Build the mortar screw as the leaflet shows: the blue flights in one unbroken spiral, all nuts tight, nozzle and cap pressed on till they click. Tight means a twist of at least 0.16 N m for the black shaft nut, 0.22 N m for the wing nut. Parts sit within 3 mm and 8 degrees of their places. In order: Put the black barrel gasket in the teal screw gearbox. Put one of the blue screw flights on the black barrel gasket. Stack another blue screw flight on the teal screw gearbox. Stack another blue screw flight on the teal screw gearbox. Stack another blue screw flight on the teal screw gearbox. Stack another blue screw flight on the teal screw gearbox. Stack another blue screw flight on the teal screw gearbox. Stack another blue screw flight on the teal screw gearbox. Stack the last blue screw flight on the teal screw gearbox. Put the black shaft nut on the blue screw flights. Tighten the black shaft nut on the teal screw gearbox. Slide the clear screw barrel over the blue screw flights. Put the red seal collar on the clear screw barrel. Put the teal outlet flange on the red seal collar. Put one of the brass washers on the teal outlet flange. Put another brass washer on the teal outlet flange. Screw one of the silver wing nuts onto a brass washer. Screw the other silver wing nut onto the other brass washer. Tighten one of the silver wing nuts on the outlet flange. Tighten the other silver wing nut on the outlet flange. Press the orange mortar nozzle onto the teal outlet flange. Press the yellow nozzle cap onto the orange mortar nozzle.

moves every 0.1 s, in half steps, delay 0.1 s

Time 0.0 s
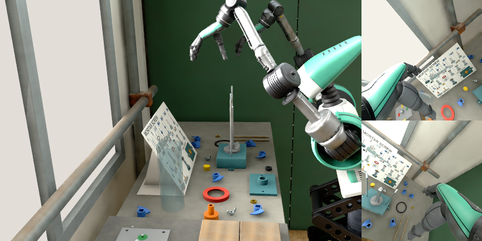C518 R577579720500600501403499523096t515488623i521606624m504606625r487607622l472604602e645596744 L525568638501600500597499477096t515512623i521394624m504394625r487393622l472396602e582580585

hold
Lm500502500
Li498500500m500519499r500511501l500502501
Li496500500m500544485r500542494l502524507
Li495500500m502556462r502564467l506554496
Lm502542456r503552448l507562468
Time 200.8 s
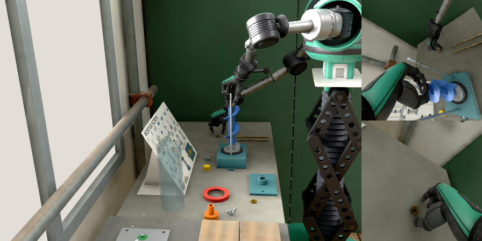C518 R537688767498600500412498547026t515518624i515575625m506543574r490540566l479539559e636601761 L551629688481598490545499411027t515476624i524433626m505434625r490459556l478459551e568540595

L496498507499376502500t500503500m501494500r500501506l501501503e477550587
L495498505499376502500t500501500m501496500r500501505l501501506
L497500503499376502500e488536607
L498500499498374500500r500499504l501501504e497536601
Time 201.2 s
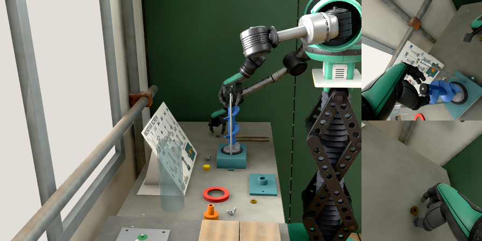C518 R537688767498600500412498547026t515518624i515575625m506543574r490540566l479539559e636602761 L550629688496598479597499475036t515479624i524428626m506428625r490460561l478460556e564551610

L496498499498376500500e502524598
L498500499498376500500l500500502e505510593
L498500499496376501500r500500502l500500501e505486585
L497498497496376499500e506482572
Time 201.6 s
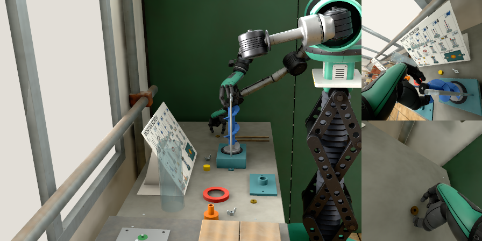C518 R537688767498600500412498547026t515518624i515575625m506543574r490540566l479539559e636602761 L550629688514597482581499558036t515479624i524428626m506428625r490459565l479461559e565556628

L497498495498376500500r500501501e507482556
L499498494498376500500e507488537
L501498494498378500500t500499500i500502500m500501500e503490524
L503500495498400499500t500495500i500506500m500504500e501462520
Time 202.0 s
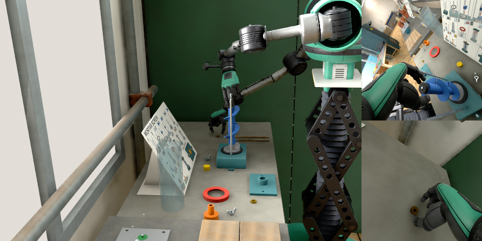C518 R537688767498600500412498547026t515518624i515575625m506543574r490540566l479539559e636601761 L550629688523597498508500600036t515479624i524428626m506428625r490460566l479461559e566553640

L503498497500432498500e502418534
Re500500502 L500496498500452500500t500495500i500506500m500504500e508408545
L496494499499468502500t500496500i500506500m500504500e511438537
L496496499498484500500t500501500i500506500m500504500
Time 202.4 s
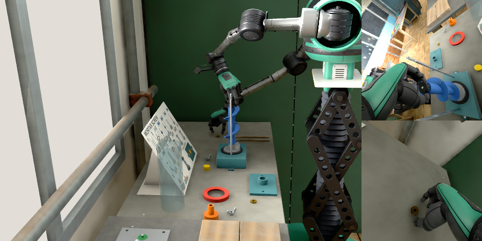C518 R537688767498600500412498547026t515518624i515575625m506543574r490540566l479539559e636601761 L550629688521597508462501592027t515475625i524434626m506432625r490460566l479461559e567540646

Li500501499m500504500
Lt500498500i499504499m500501500
Lt501491498i499506498m500502499r500500499l500500499
L500498502500514500500t501486497i499508498m500504498r500500497l501500497
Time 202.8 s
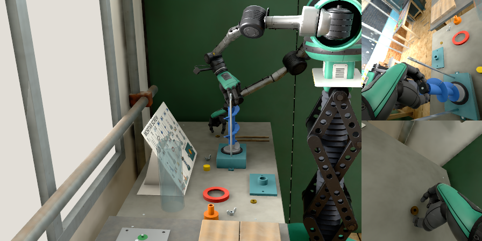C518 R537688767498600500412498547026t515518624i515575625m506543574r490540566l479539559e636601761 L550628688521597508458501591025t515475625i524436626m506435625r490460566l479461559e568538648

L500498502500538500500t501489497i499507498e500508498
L500498502500570500500r500500497e497518486
L501500504500598500500t500488497i499508498m500505498r500500497l501500497e494524481
L501498506500614502500t500486497i499508498
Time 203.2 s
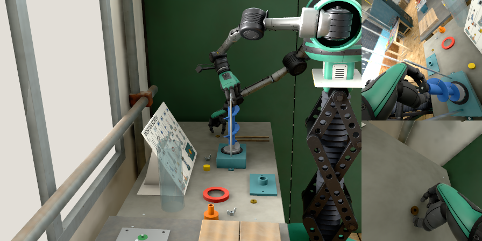C518 R537688767498600500412499547026t515518624i515575625m506543574r490540566l479539559e636601761 L550628688523597501491501600022t516473624i524436626m506435625r491460563l479461557e568540647

L501498506500620502500t500485496i498509497m500506498r500500497e492476483
L503498505500622500500r499500497l500500498e488480466
L503498503500622500500e486502442
Re500502502 L505498503500620500500r500499498l500499498e483512426
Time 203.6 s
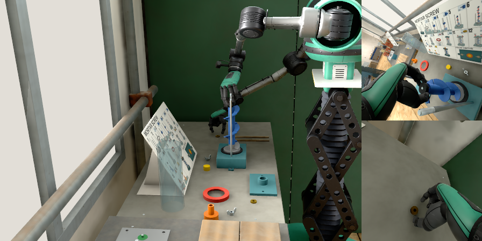C518 R537688767498600500412498547026t515518624i515575625m506543574r490540566l479539559e636602761 L550629688517597484569500573022t515473624i524437625m506435625r490460559l479461553e566538643

L504498501502620501500e486516413
L504496501502620501500
L504496499502622501500i499508498r499499499l500499499
L504498499500622502500
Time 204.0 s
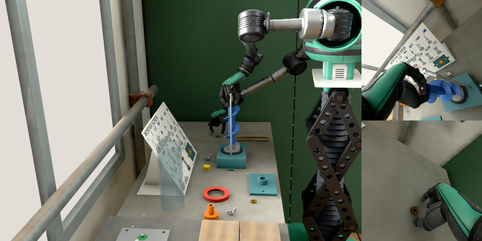C518 R537688767498600500412498547026t515518624i515575625m506543574r490540566l479539559e636601761 L550629688500597477600499496022t515473624i523437625m506436625r491459558l479460552e563539627

L505498497500620500500
L505498497500620500500t500485496m500504498r500499499l500499499e517494389
L503498495502622500500
L503498493502608500500e522490427
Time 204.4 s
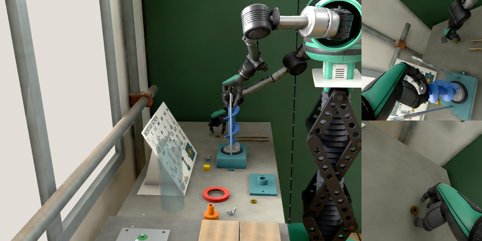C518 R537688767498600500412498547026t515518624i515575625m506543574r490540566l479539559e636601761 L551629688483597485562499422022t515473624i524437625m507436625r490458557l478459551e564534608

L501498494502584500500r500499499e516488455
L500498498502554500500t500494499i499504499m500503499e509490477
L498498499502530500500t500501500i500501500m500501500r500501500e504490491
L498498500502500500500t500501500i500499500m500499500r500501501e504520483
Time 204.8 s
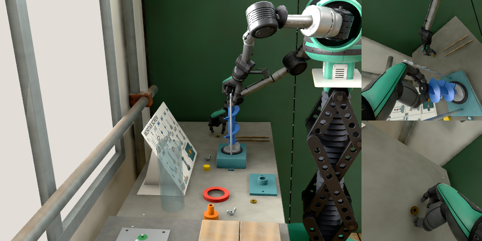C518 R537688767498600500412498547026t515518624i515575625m506543574r490540566l479539559e636601761 L551629688478597496514499401022t515473625i524437626m507435625r490457556l478458551e567532598

L498498500500468498500t500501500i500498500m500498500e503548479
L498500500500434498500t499501500i500497500m500497500
L499500502500404500500t500503500i500497500m500496500e492566518
L497500505500388502500t500504499i500492499m500495500r500501502l500500503
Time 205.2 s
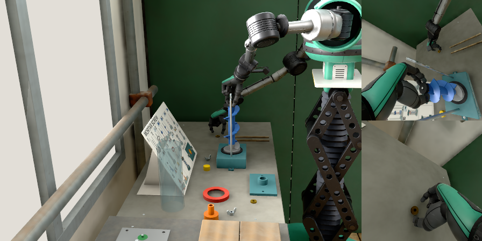C518 R537688767498600500412498547026t515518624i515575625m506543574r490540566l479539559e636602761 L551629688481598490542499409027t515476625i524433626m507433625r490458557l478458551e568539595

L497498507500382502500t500503500i499493499r500501506l500501503e478548583
L495500505500382500500i500495500l501502506
L495500503498382500500i500499500l500501503e487536602
L496500501498382500500i500501500r500500502e495534602
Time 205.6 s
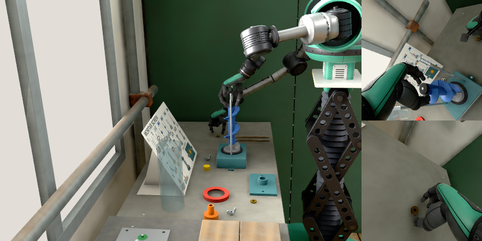C518 R537688767498600500412498547026t515518624i515575625m506543574r490540566l479539559e636602761 L550629688495598479595499469037t515479625i524426625m507428625r490460562l479460555e565551608

L498498500498382500500r500500502l500500502
L498502499498382500500i500501500r500500502e508534586
L497502497498382499500r500500502e506510581
L498500499498382499500r500500502l500500502e505484573
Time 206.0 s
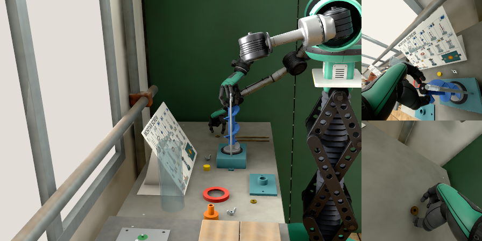C518 R537688767498600500412498547026t515518624i515575625m506543574r490540566l479539559e636601761 L550629688512597481587499550036t515479625i524427625m507428625r490460564l478460558e565558626

L500498498498382499500t500498499l500501502e503466567
L500498498498396500500t500494499i500505500m500504500e503472551
L497498497498418500500t500495500e503480530
L500498498500450500500m500504500
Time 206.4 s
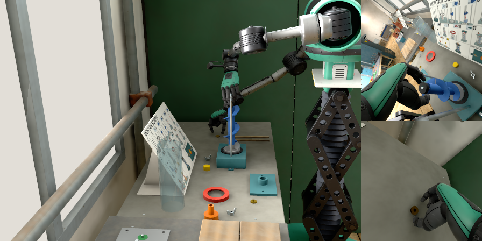C518 R537688767498600500412498547026t515518624i515575625m506543574r490540566l479539559e636601761 L550629688522597493527501596031t515476624i524430625m507430625r490460566l478461560e566554639

L500498498500478500500t500497500i500505500m500504500
Lt500501500m500504500
Li500505500m500504500
Li499500500m500505500
L500500502500516500500t500495499i499502499m500501499e499488504
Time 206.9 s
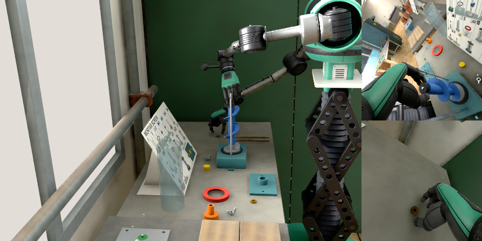C518 R537688767498600500412498547026t515518624i515575625m506543574r490540566l479539559e636602761 L550628688523597496512501599025t515475624i524435626m507435625r490460566l478461560e566553640

L499500504500538500500t501489498i499504499m499503499r500500497l501499498
L499500506500570500500t501486497i500506498m499504498
L501500506500598500500t501490498r500500497l501499497
L503500503500614500500r500500497e490454474
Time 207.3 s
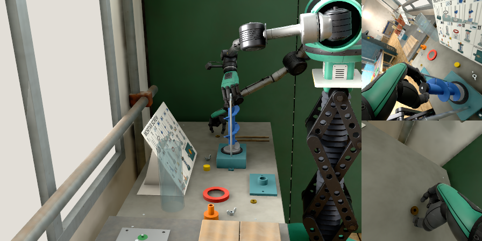C518 R537688767498600500412498547026t515518624i515575625m506543574r490540566l479539559e636601761 L550629688521597491537501593022t515473624i523435625m506435625r490460564l479460558e566550640

L503500503502618500500t501490498i499507498m500506498r500500497l500500498
L503500503500620500500t501489497i499508498r500500497l500500498
L505500503500620500500t501488497r500500497l500500498e492472428
L504498501500620500500t501487497l500499498
